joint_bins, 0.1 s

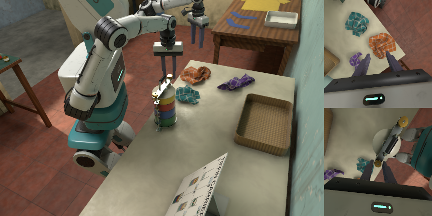R joints 150 -9 -125 82 -21 74 149, 369 72 242, 0 -1 -100, -100 0 0, 34. L joints 125 50 -110 70 108 -104 -125, 509 394 248, 0 0 -100, -59 81 0, 60. Torso joints 285. Base. Camera 455 -850 855, -11 74 -66, 99 9 -6

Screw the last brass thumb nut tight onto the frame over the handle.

121 131 136 127 117 131 96 68 128 128 128 128 128 128 128 119 128 128 128 128
